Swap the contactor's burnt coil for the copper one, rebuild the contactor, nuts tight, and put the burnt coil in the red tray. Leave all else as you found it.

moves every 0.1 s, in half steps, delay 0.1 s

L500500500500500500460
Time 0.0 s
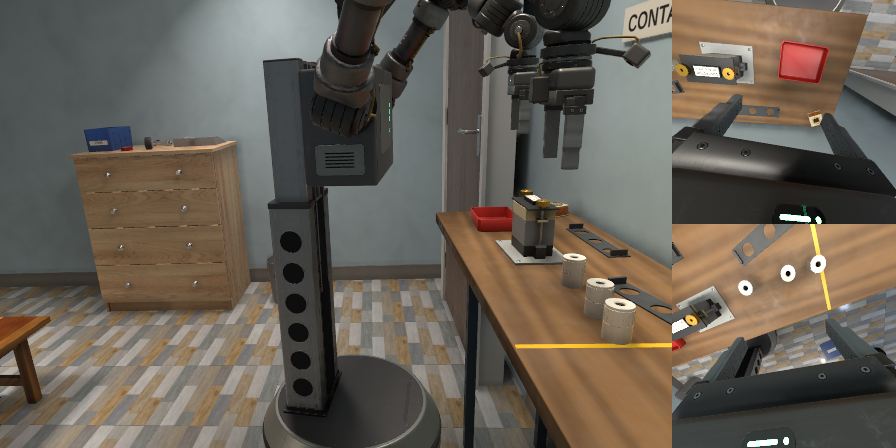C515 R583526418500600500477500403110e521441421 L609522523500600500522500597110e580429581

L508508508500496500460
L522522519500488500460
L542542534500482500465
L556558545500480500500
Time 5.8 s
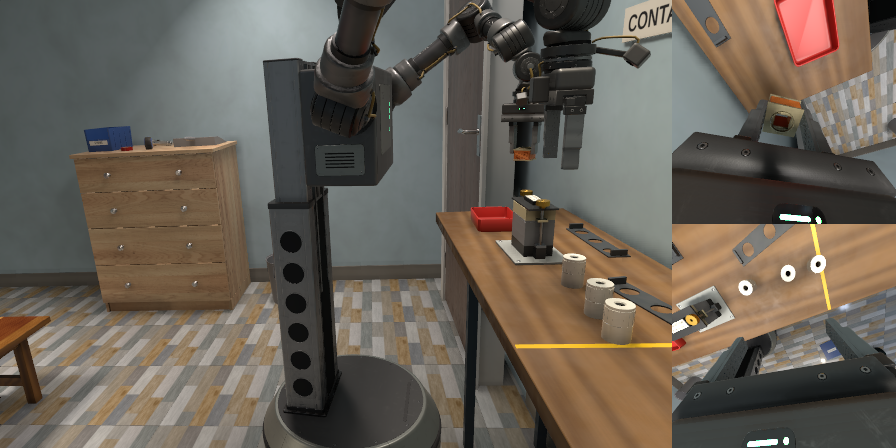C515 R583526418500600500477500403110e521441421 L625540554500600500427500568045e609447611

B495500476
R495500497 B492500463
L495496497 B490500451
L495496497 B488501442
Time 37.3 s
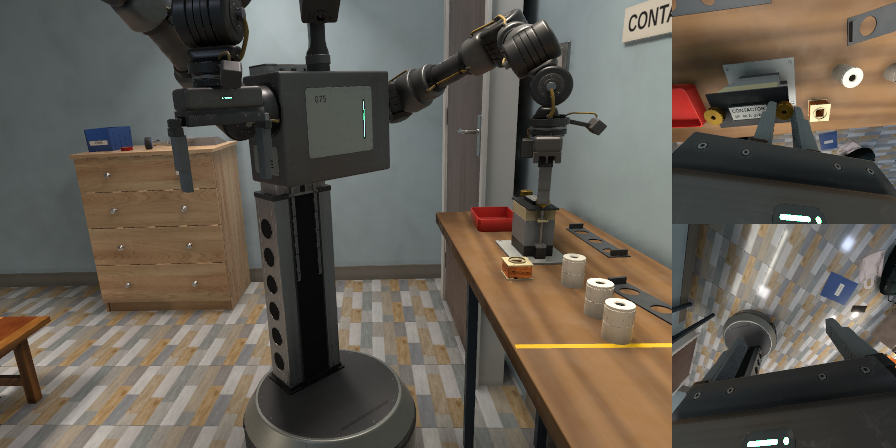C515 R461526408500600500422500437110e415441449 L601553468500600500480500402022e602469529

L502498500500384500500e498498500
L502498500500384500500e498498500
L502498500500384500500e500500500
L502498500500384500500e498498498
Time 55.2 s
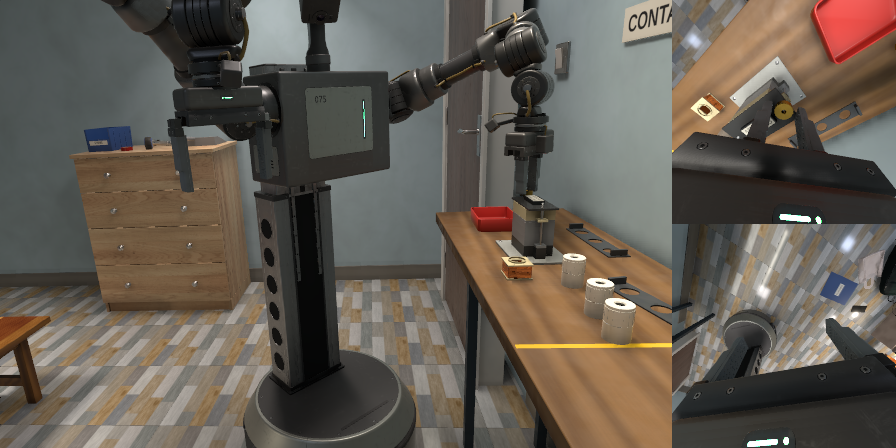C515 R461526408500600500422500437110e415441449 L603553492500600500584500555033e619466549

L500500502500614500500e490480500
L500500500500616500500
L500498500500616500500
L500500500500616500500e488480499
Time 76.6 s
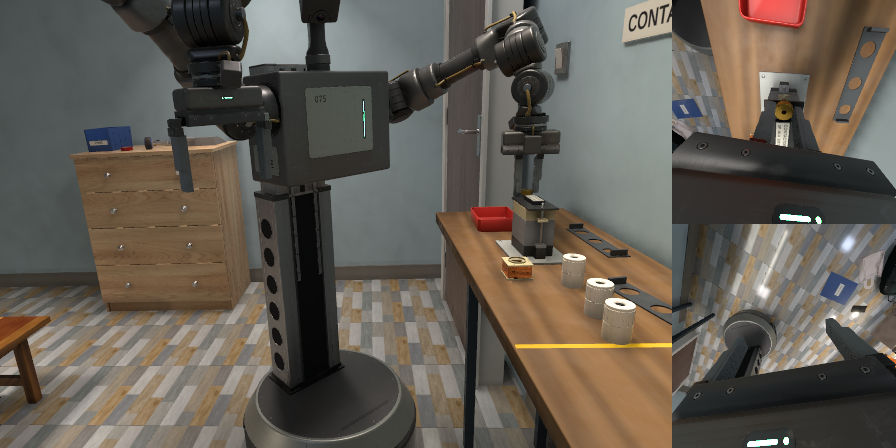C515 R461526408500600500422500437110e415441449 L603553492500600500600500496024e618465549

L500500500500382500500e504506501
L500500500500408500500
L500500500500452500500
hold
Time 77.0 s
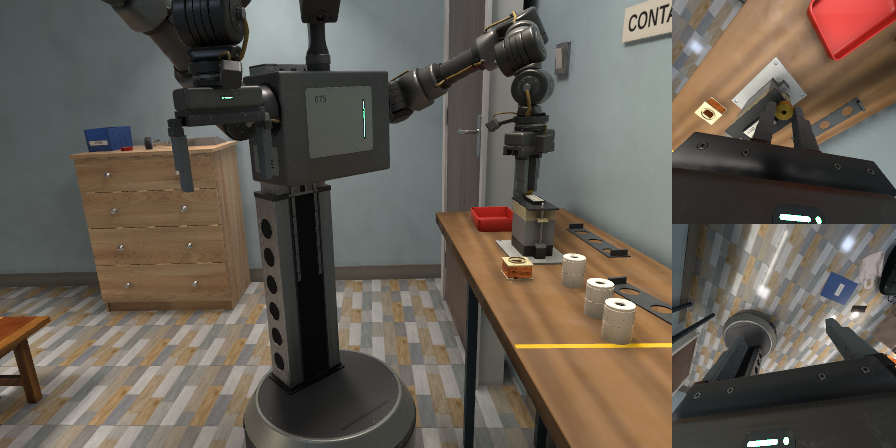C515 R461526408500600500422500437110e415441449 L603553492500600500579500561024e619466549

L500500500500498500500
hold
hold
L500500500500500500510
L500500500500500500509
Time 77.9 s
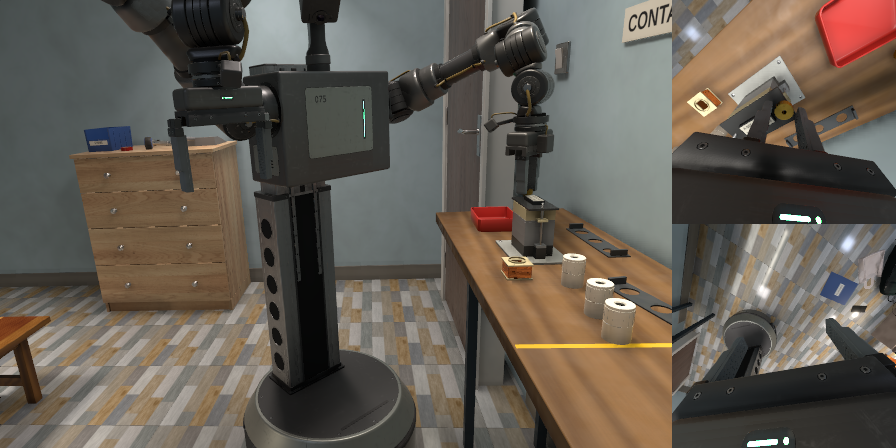C515 R461526408500600500422500437110e415441449 L603553492500600500578500563033e619466549

L500498500500588500500
L500500500500610500500e490482500
L500500500500616500500
L500498500500616500500
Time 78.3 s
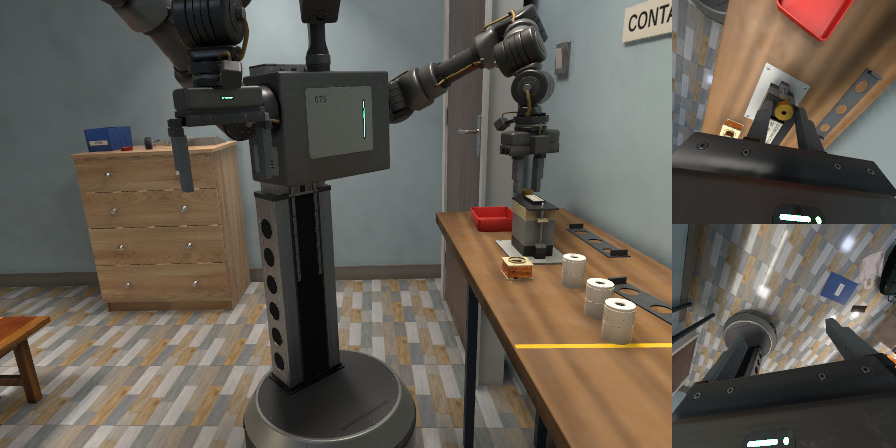C515 R461526408500600500422500437110e415441449 L603553492500600500600500498033e617463550

L500500500500616500500e488480497
L502500500500616500500
L500500500500616500500
L500500500500618500500e486478499
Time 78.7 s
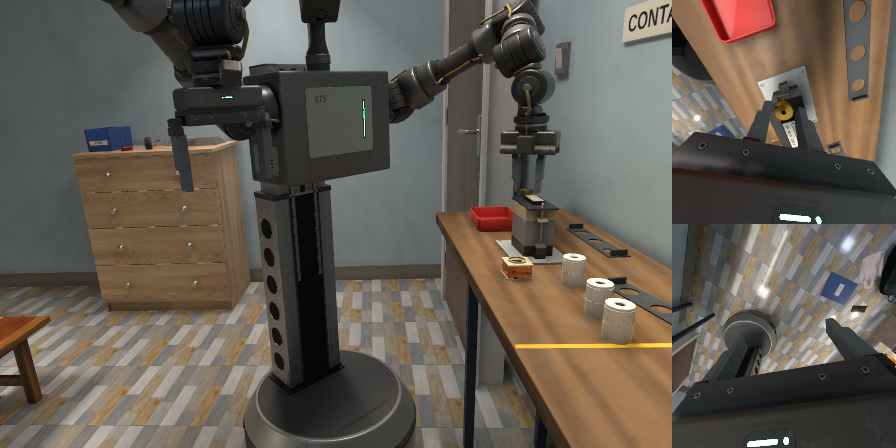C515 R461526408500600500422500437110e415441449 L603553492500600500574500433033e615460549

L500500500500618500500e492486500
L500500502500616500500
L500500500500616500500
L500498500500618500500e502502502
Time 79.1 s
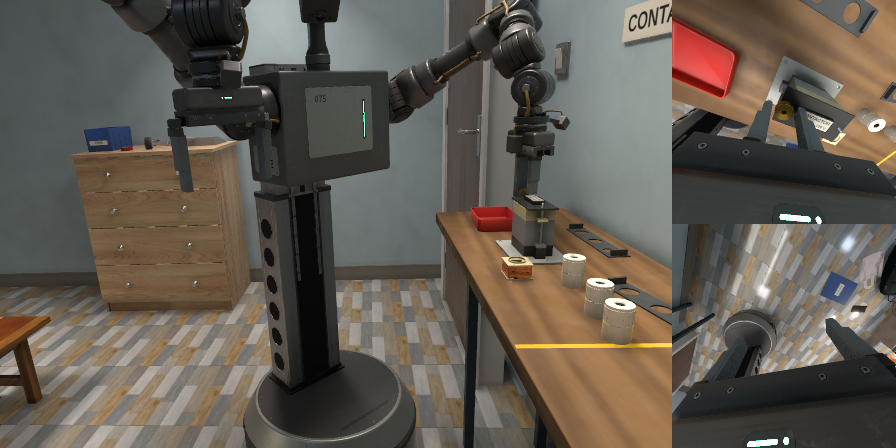C515 R461526408500600500422500437110e415441449 L603553492500600500491500400033e613457549

L500498500498616500500
L500500500500616500500e505504503
L502500500500616500500
L500500500500618500500e500500500
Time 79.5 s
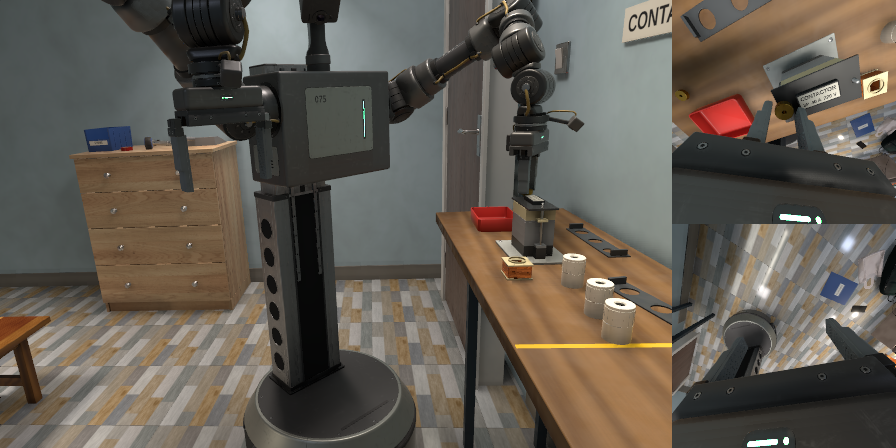C515 R461526408500600500422500437110e415441449 L603553492500600500428500431033e613458549

L500500500500618500500e503504503
L498500500500618500500
L500500502500616500500e502502500
L500500502500616500500
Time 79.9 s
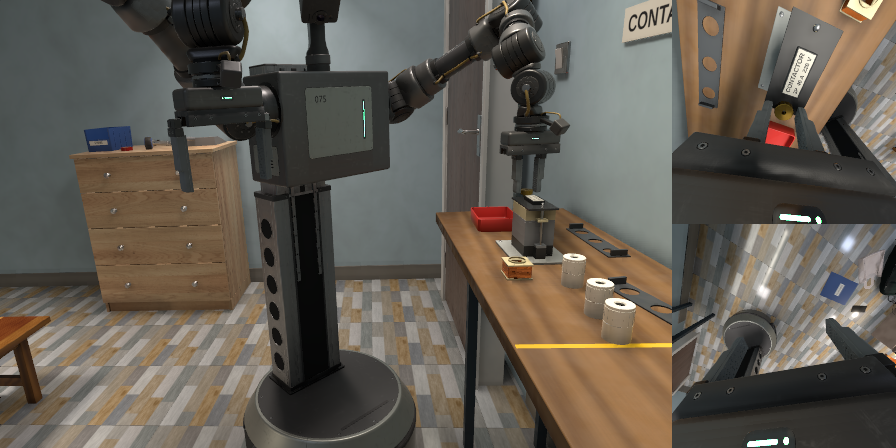C515 R461526408500600500422500437110e415441449 L603553492500600500401500516033e613458549

L500500500500616500500
L500500500500618500500e502500502
L500500500500618500500
L502500500500618500500e506508501
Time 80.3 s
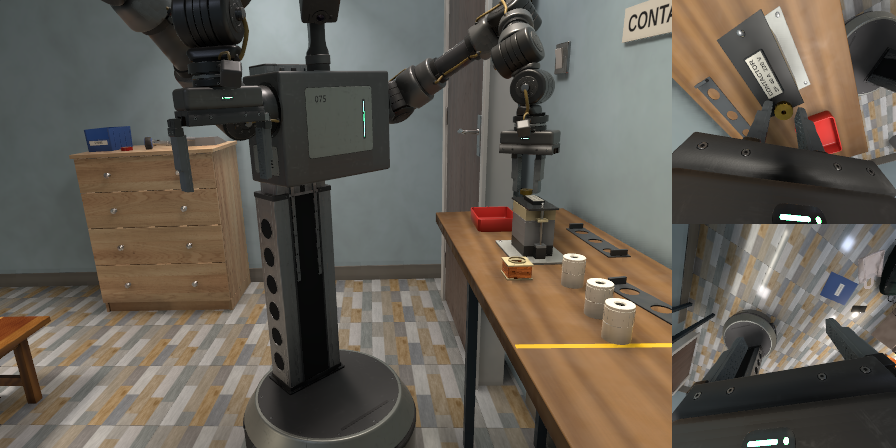C515 R461526408500600500422500437110e415441449 L603553492500600500436500577033e613457549

L500498500500616500500
L500500500500616500500
L500500500500610500500
L500500500500572500500
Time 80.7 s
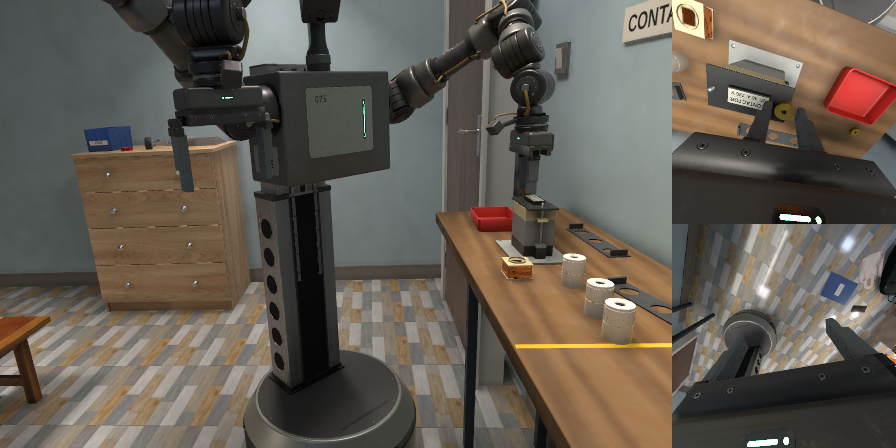C515 R461526408500600500422500437110e415441449 L603553492500600500521500598033e612456549

hold
hold
L500500502500500500467
hold
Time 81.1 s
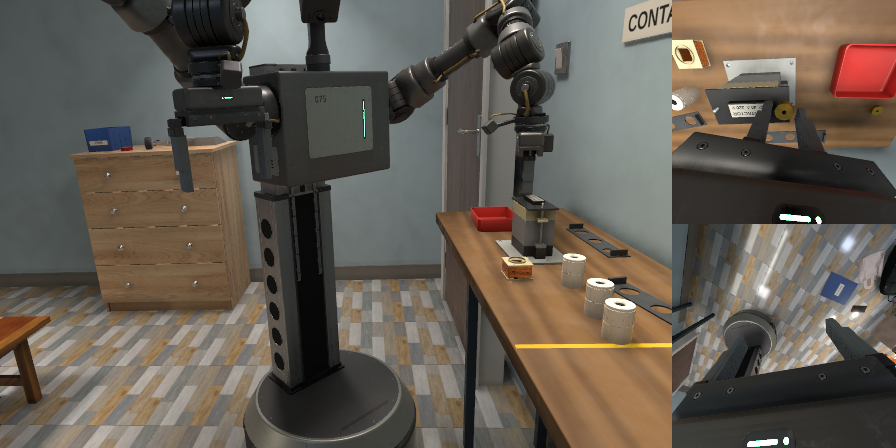C515 R462526408500600500422500437110e415441449 L603553492500600500534500594033e612455549

hold
hold
L500498500500492500500
L500498500500454500500
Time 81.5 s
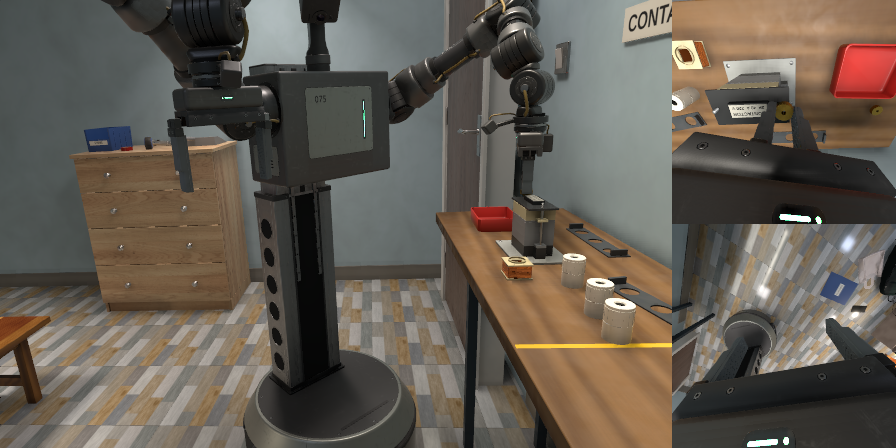C515 R461526408500600500422500437110e415441449 L603553492500600500532500595022e612456549

L500498500500412500500
L500498500500390500500
L500498500500386500500
L500498500500384500500
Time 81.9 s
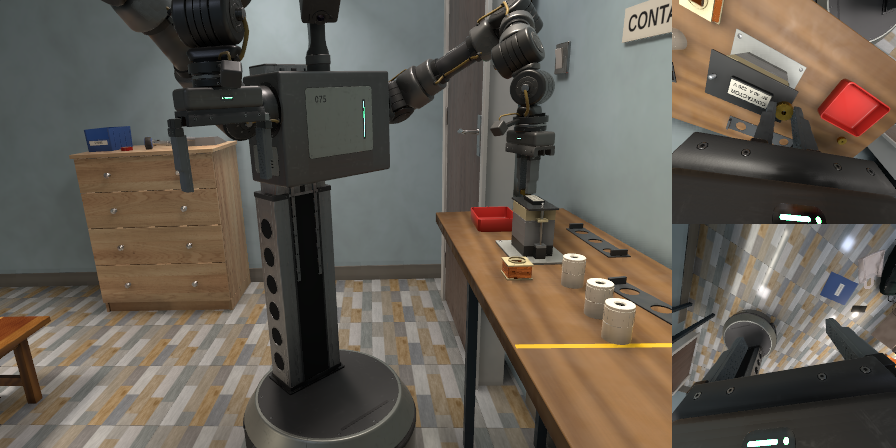C515 R461526408500600500422500437110e415441449 L603553492500600500474500597022e614458549

L500498500500384500500e512516503
L500498500500382500500
L500498500500384500500
L500498500500384500500
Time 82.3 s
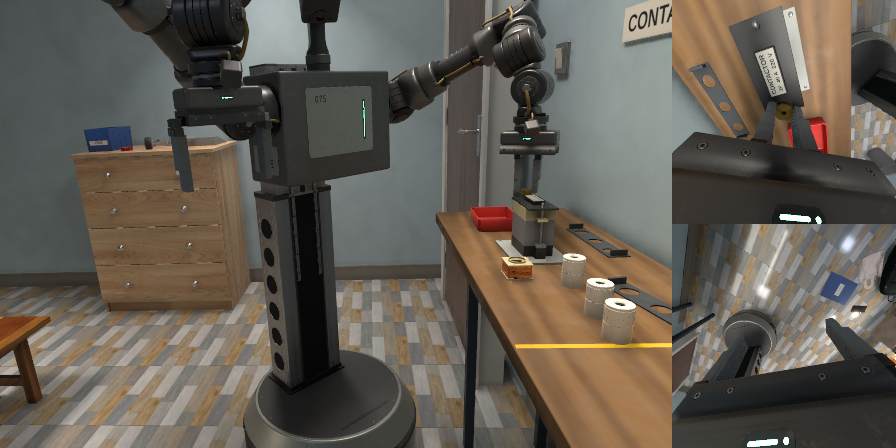C515 R461526408500600500422500437110e415441449 L603553492500600500407500538022e617463549

L500498502500384500500e509514504
L500498502498382500500e502500502
L500498502500382500500e500496502
L500498502500384500500
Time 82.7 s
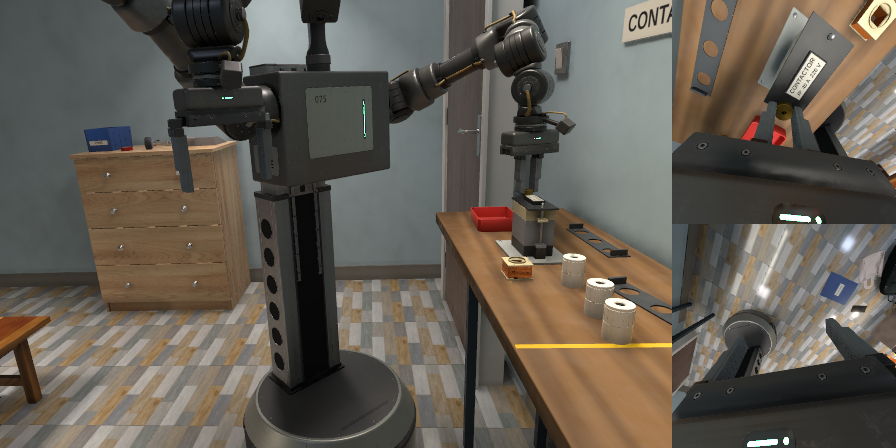C515 R462526408500600500422500437110e415441449 L603553492500600500405500468022e618465549

L500498500500384500500e500498502
L500498500500384500500e498496502
L500498500500384500500e500500500
L500498500500382500500e500496502
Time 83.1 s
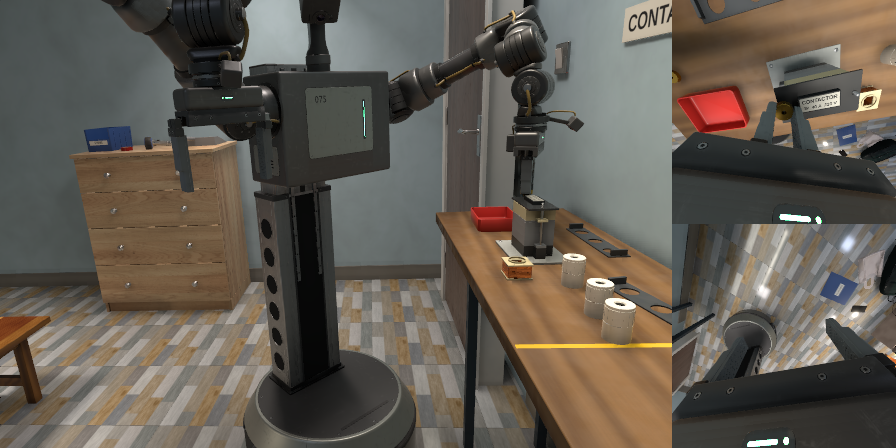C515 R461526408500600500422500437110e415441449 L603553492500600500459500409022e618465549

L500498500500382500500
L500498500500382500500e498496500
L500498500500384500500e498494502
L500498500500384500500
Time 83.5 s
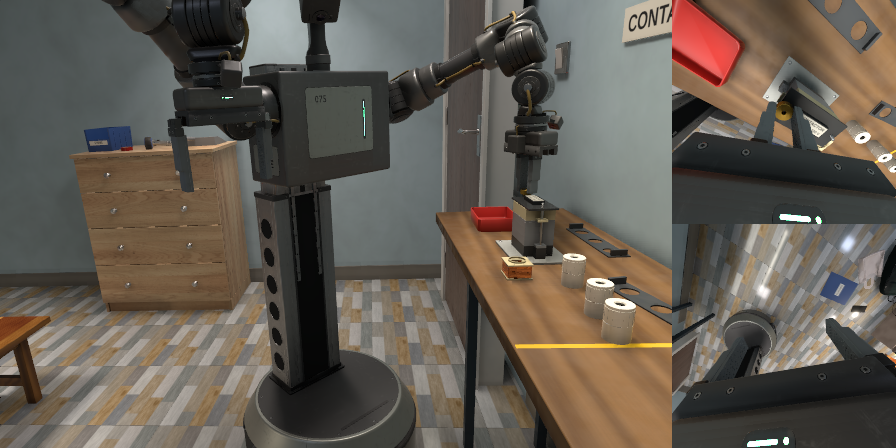C515 R462526408500600500422500437110e415441449 L603553492500600500548500412022e618465549

L500498500500384500500e498496500
L500496500500384500500
L500496500500384500500e498496500
L500494500500382500500e496492501
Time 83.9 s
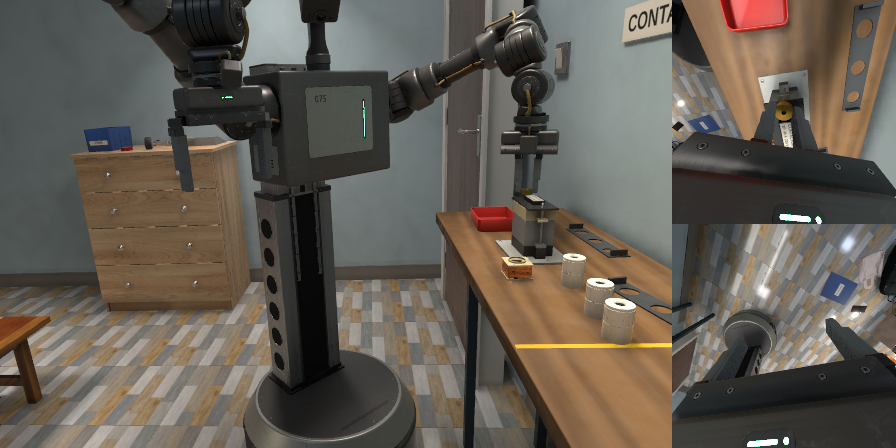C515 R461526408500600500422500437110e415441449 L603553492500600500594500465022e618465549

L500496500500382500500
L500498500500384500500e504508501
L500500502500392500500
L500498500500430500500
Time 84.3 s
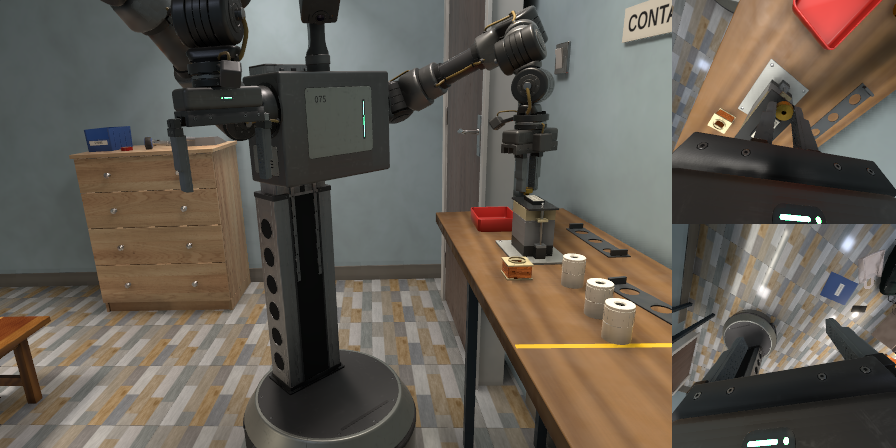C515 R461526408500600500422500437110e415441449 L603552492500600500585500552022e618466550

hold
L500500500500494500500
hold
hold
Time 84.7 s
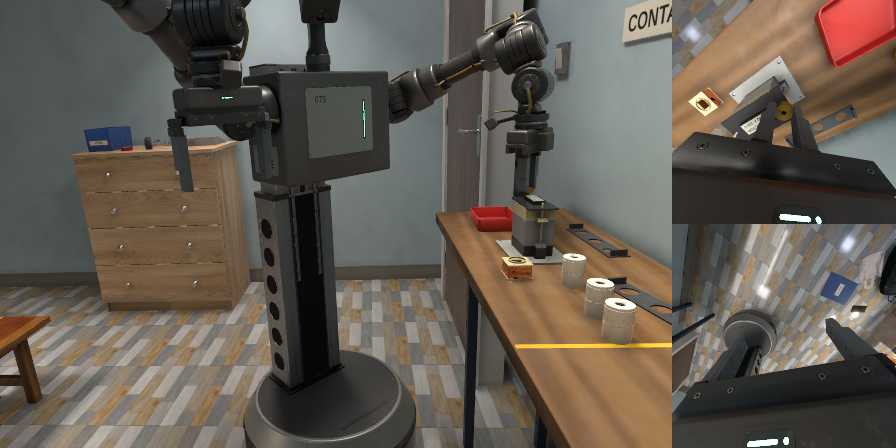C515 R461526408500600500422500437110e415441449 L603552492500600500577500563022e619466550

L500480502500518500500e491476504
L503466507500534500500e485454513
L518474537500540500500e502460539
L533498573500540500500e528484568
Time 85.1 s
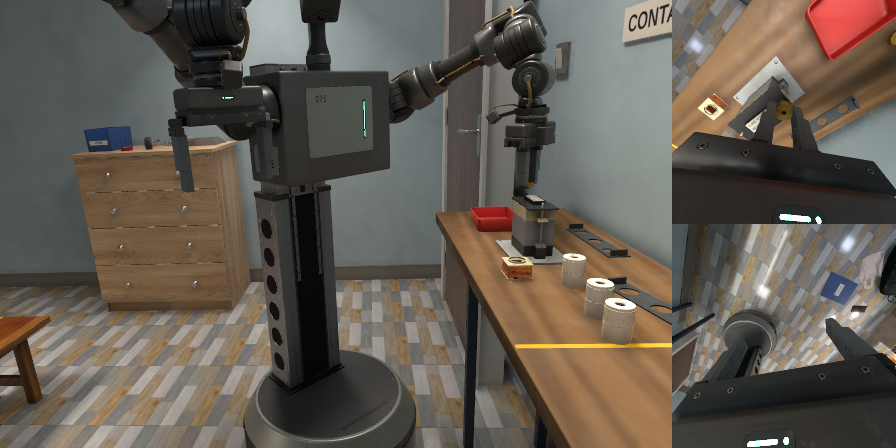C515 R462526408500600500422500437110e415441449 L604548493500600500586500551022e617462551

L547522594500540500500e544504586
L550536599500540500500e546518586
L550544599502540500500e548532589
L546544596502542500500
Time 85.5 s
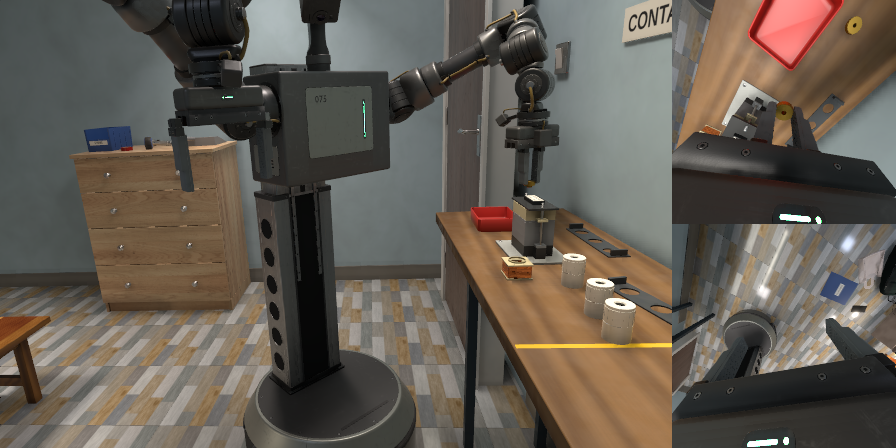C515 R462526408500600500422500437110e415441449 L613553512500600500597500525022e625462566

L545544594500542500500
L545544594500540500500
L546548596500540500500
L546548596502540500500e517534588
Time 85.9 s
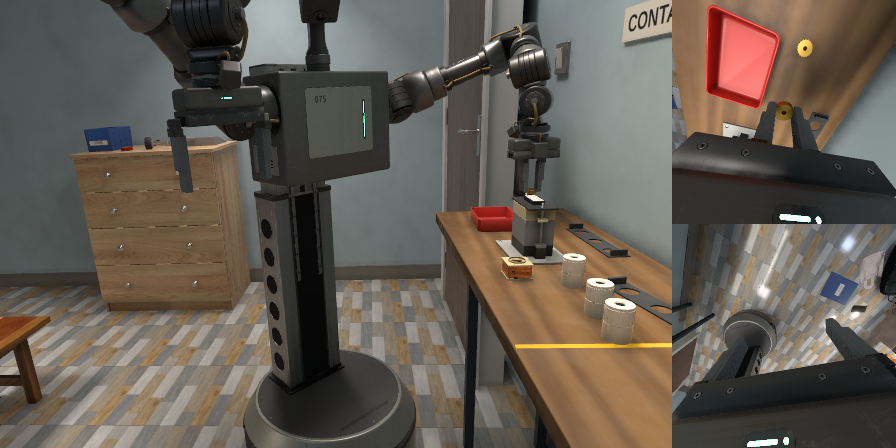C515 R461526408500600500422500437110e415441449 L622562531500600500600500496022e633469585

L547550594500542500500e511532589
L544552590500542498500e511546589
L538556578500540498500
L531558564500540498500e505556559
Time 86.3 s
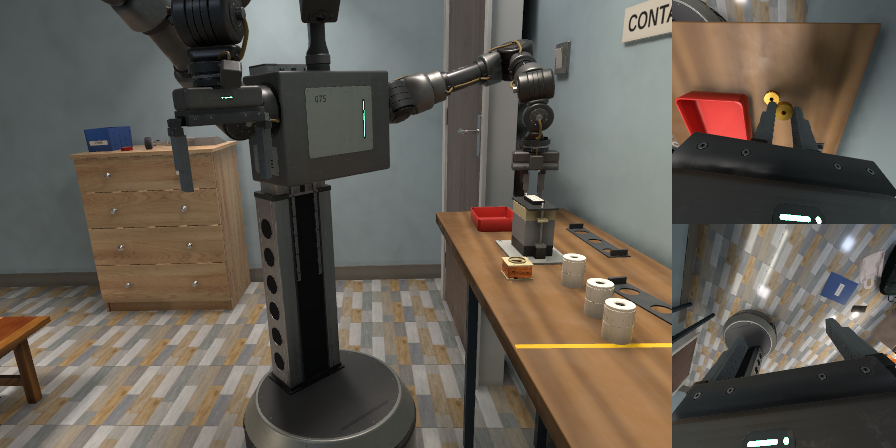C515 R461526408500600500422500437110e415441449 L631573550500600500595500467022e636477603

L518548537500540500500e504546536
L507534514500538500500e504530511
L500516500500526500500e502512498
hold
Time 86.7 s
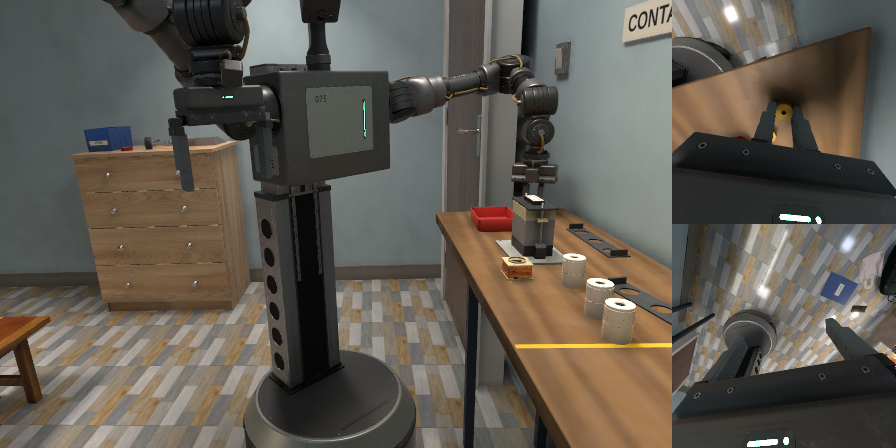C515 R462525408500600500422500437110e415441449 L635582556499600500583500444022e637487611

hold
hold
L500502500500500500516
hold
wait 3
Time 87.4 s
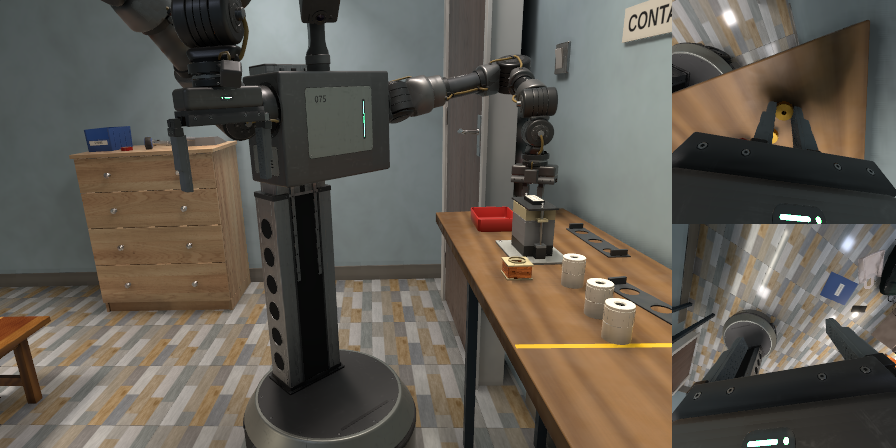C515 R461526408500600500422500437110e415441449 L635582556500600500581500442022e637487611

hold
hold
hold
L500496500
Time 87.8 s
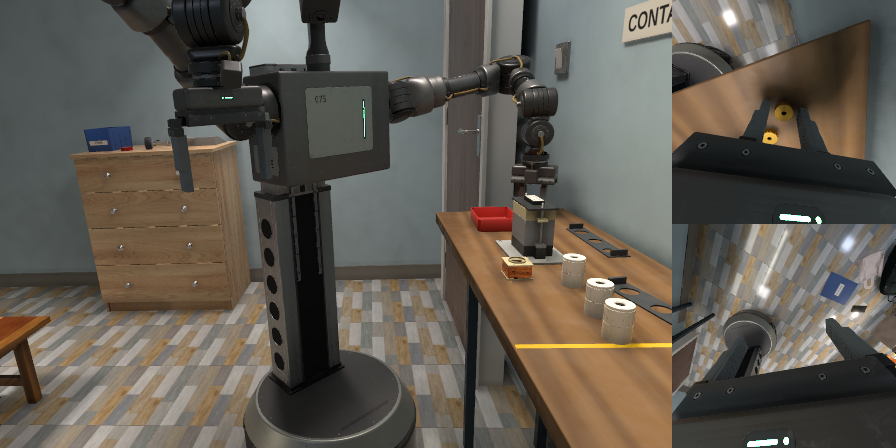C515 R462526408500600500422500437110e415441449 L635582556500600500581500442038e637487611

L500484500
L498474498500502500500
L496470489500516500500
L490472479500530500500
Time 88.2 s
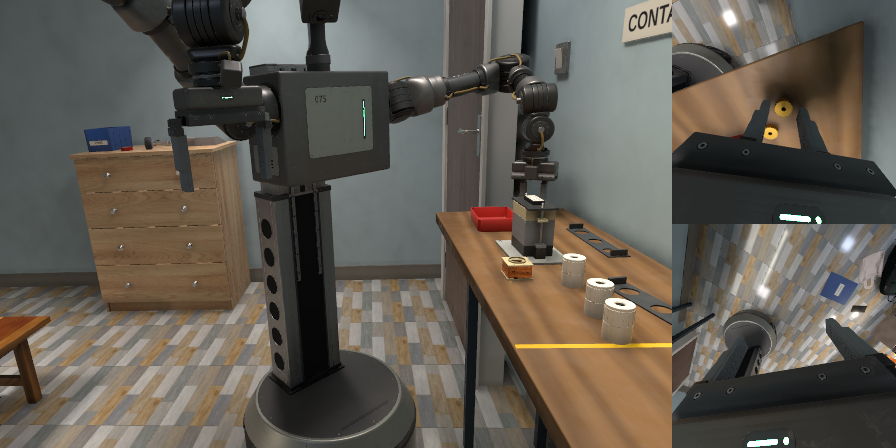C515 R461526408500600500422500437110e415441449 L635578556500600500580500440038e637486612

L487472468500538500500
L484472462500540500500
L482472459500542500500
L482474459500542500500
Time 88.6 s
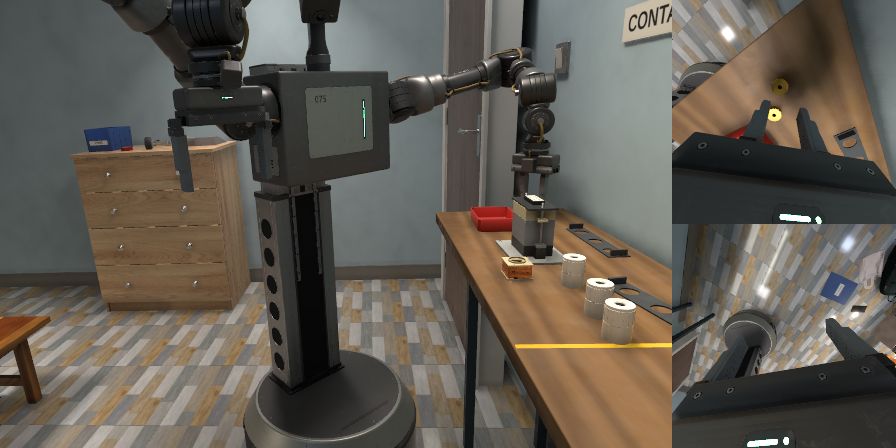C515 R461526408500600500422500437110e415441449 L632573549500600500562500421038e637482607

L482476459500540500500
L483478457500540500500e494472454
L481478457500540500500
L481476455500540500500
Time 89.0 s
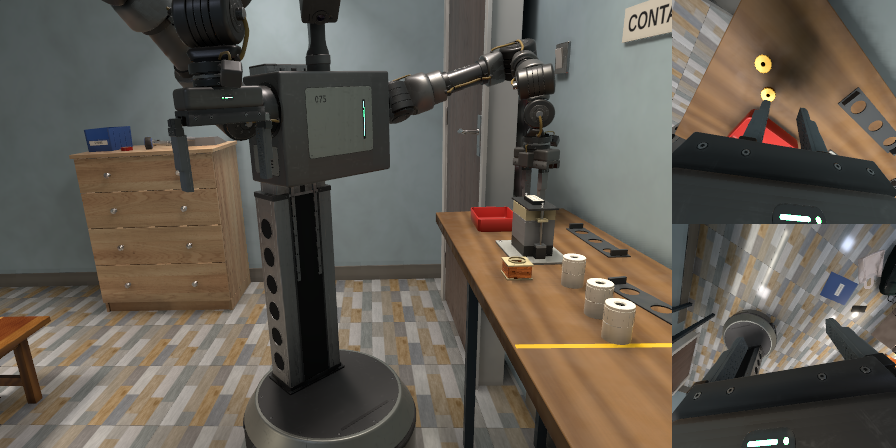C515 R462526408500600500422500437110e415441449 L628568541500600500536500407038e636477598

L481478457500540500500
L481478457500540500500
L483480457500540500500
L483480457500540500500
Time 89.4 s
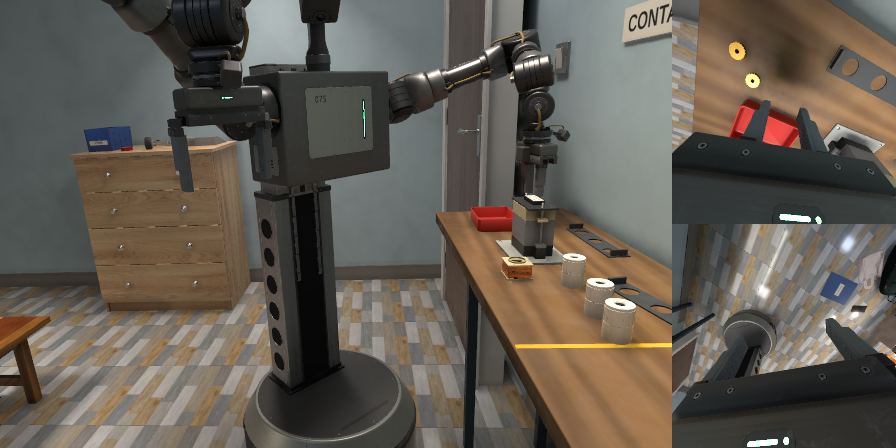C515 R461526408500600500422500437110e415441449 L624563531500600500505500400038e634472587

L481480455500542500500
L481478455498540500500
L481480457498540500500e484476462
L481480457500540500500
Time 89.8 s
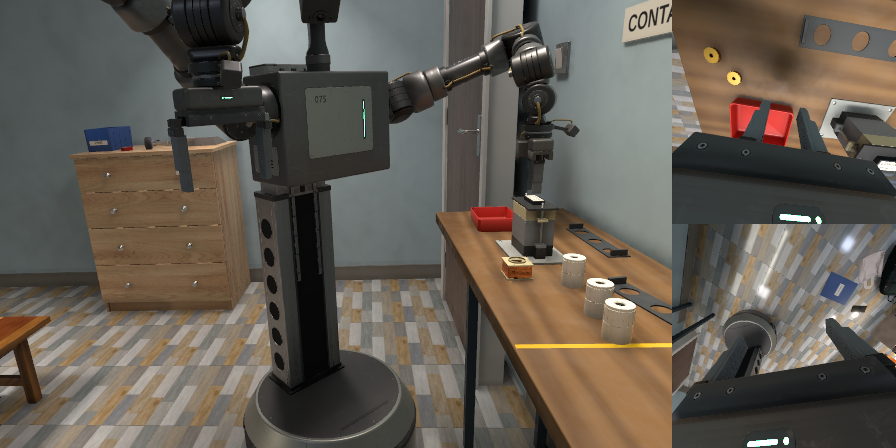C515 R461526408500600500422500437110e415441449 L621559523500600500480500402038e632469580

L481480457500540500500
L481480455500540500500
L481480455500540500500
L481480455500540500500
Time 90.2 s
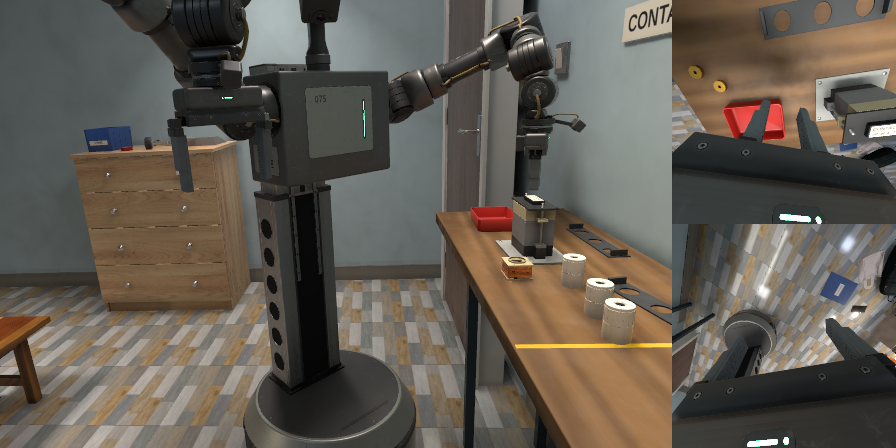C515 R461526408500600500422500437110e415441449 L617555514500600500453500412038e628465572

L481480457500540500500
L481482455500540502500
L481484455500540502500
L481484455500540500500
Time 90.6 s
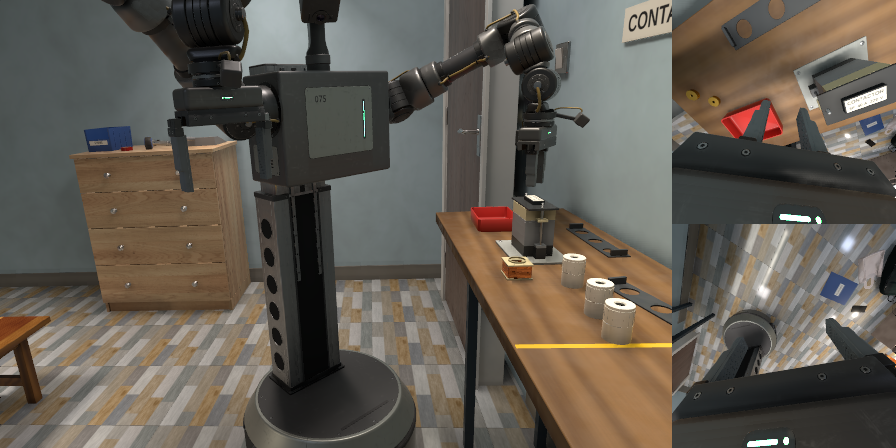C515 R461526408500600500422500437110e415441449 L612551503500600500427500431038e623462561

L479484454498540500500
L479486454498540500500e468482460
L479488454500540500500
L479488454500542500500
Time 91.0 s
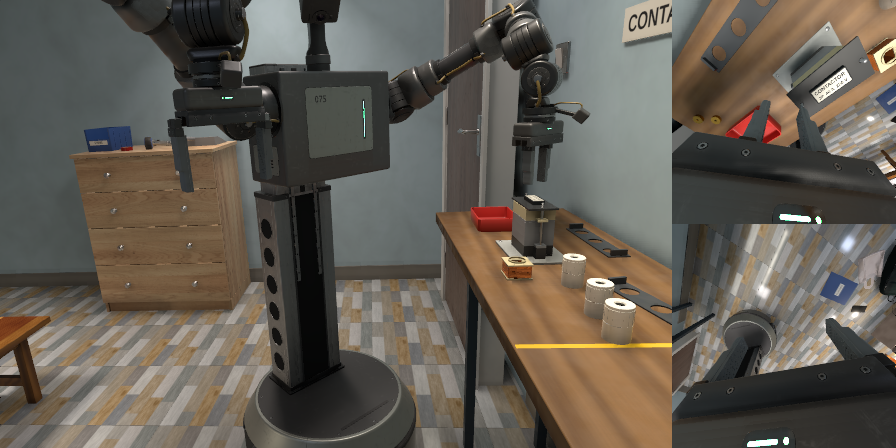C515 R461526408500600500422500437110e415441449 L609548495500600500413500452038e618459555

L480492452500540500500
L482498453500540500500
L483504457500540500500
L484510462498542500500
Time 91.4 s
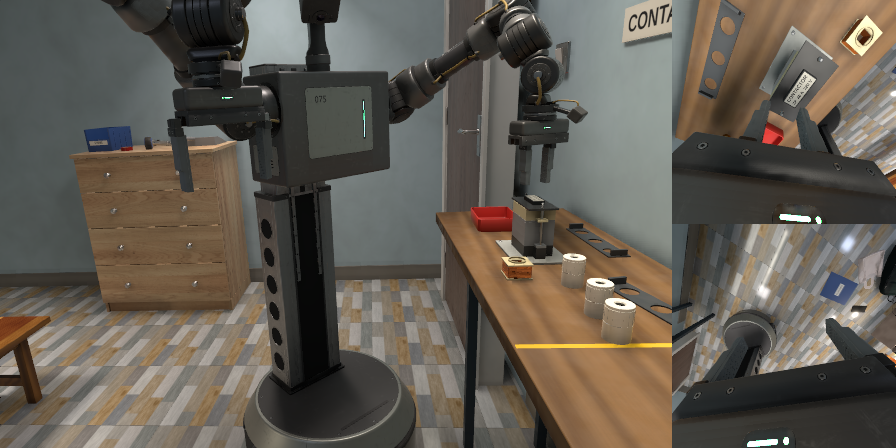C515 R461526408500600500422500437110e415441449 L605547486500600501402500479038e611458546

L488518471498540500500
L492526482500536500500
L496534491500524500500
L498534498
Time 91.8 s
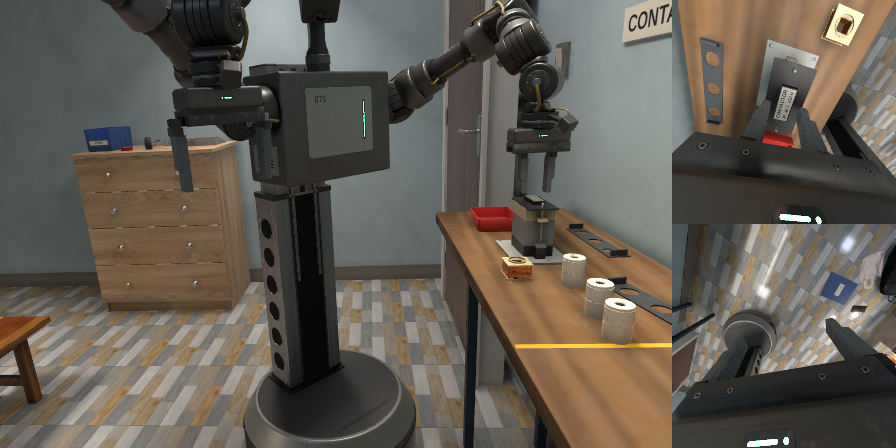C515 R461526408500600500422500437110e415441449 L602551480500600500400500505038e607459540

L500522500
hold
L500500500
L500500500500500500462
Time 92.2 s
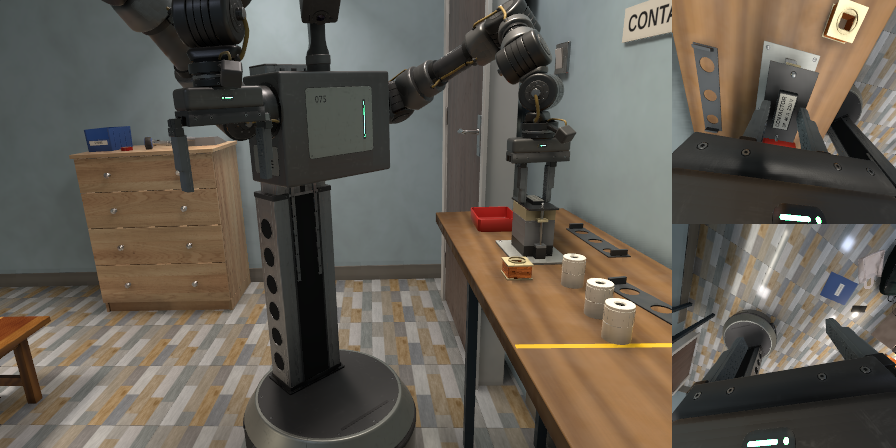C515 R461526408500600500422500437110e415441449 L602555480500600500400500507038e608462539

hold
hold
hold
hold
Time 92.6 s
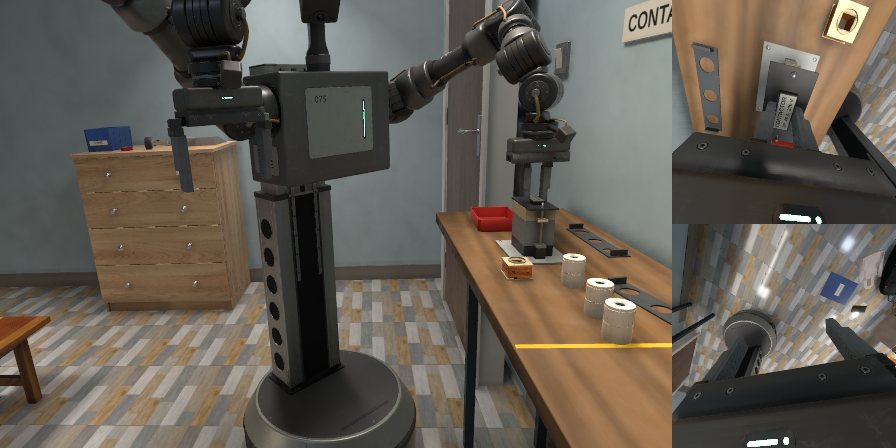C515 R461526408500600500422500437110e415441449 L602555480500600500400500507023e608462538

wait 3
L500478502
L494458507
L473462531
L446482560e514470540
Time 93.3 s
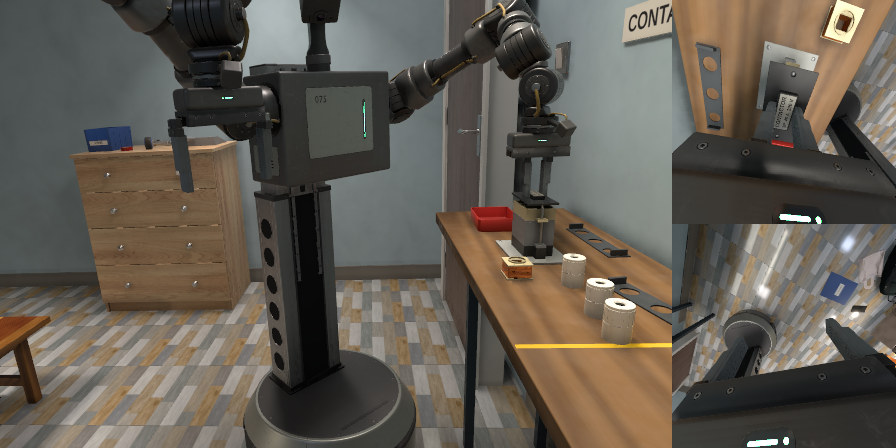C515 R462526408500600500422500437110e415441449 L601550481500600500400500507023e608458541

L429496580e519476545
L426506584e518484539
L429532579
L438560566
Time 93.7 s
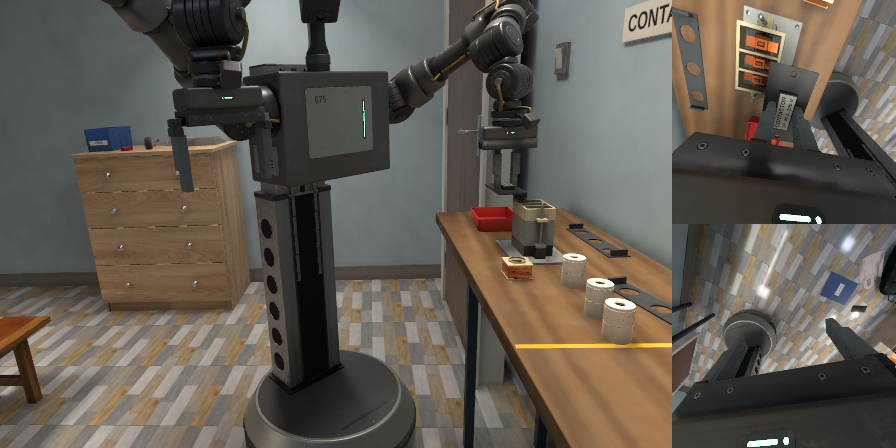C515 R461526408500600500422500437110e415441449 L589550495501600500400501507023e611455548

L454588549
L470604532
L484608519e513574462
L492600508e508570465
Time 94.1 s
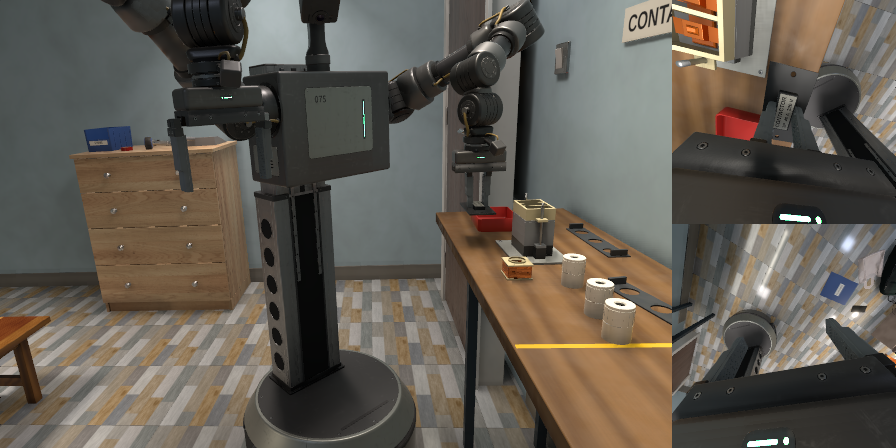C515 R461526408500600500422500437110e415441449 L580566505500600500400500507023e614464545

L497574503
L498544502
L500518500
hold
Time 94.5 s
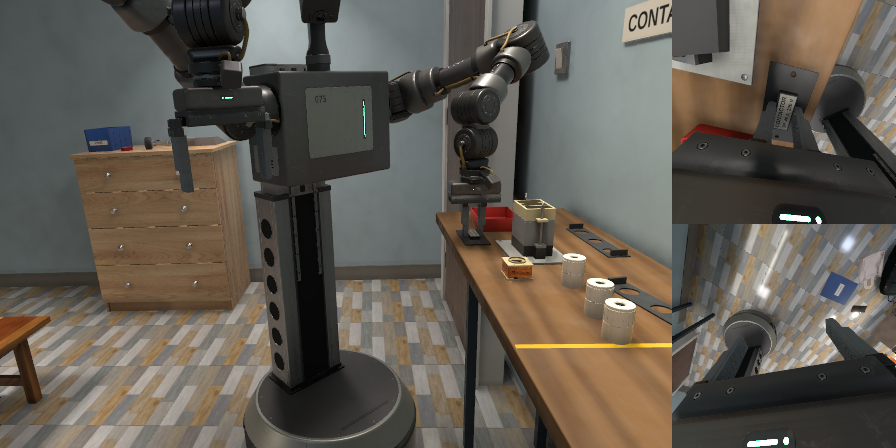C515 R462526408500600500422500437110e415441449 L578582506500600500400500507023e615476539

hold
hold
L502500500500500500517
hold
L500500500
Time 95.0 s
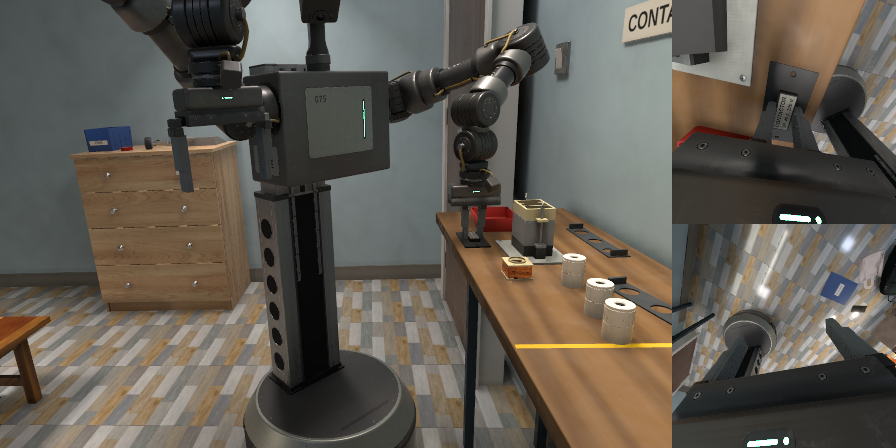C515 R461526408500600500422500437110e415441449 L579582506500600500400500507030e616476539

hold
hold
hold
L500486500
L500462502
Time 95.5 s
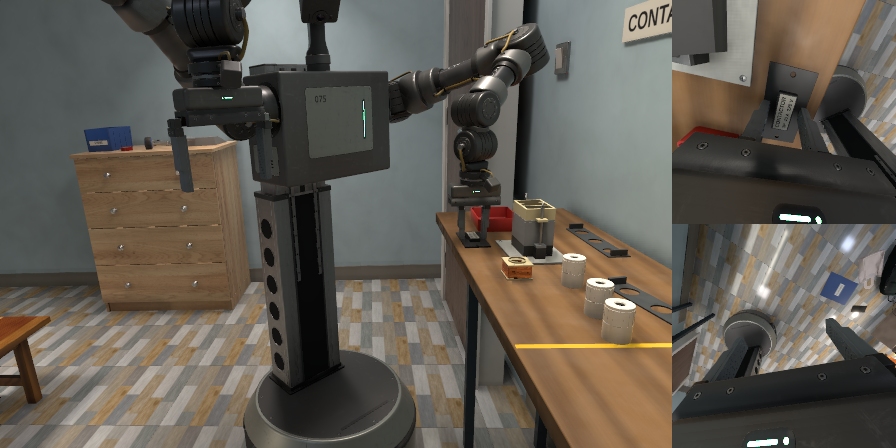C515 R461526408500600500422500437110e415441449 L579582506500600500400500507040e615476539

L502430498500500500534
L505406495
L511392488e487420538
L519392478e484422537
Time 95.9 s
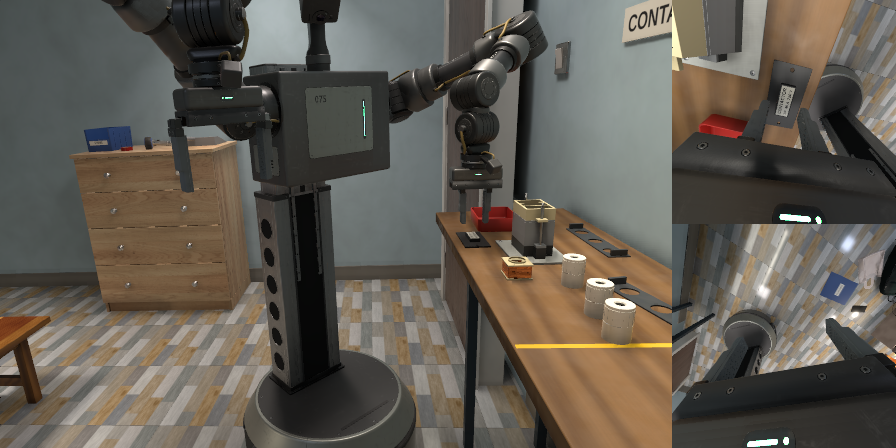C515 R461526408500600500422500437110e415441449 L579570506500600500400500507047e615467543

L535406461e482440527
L554434442e484468509
L567466427e483492486
L574496418
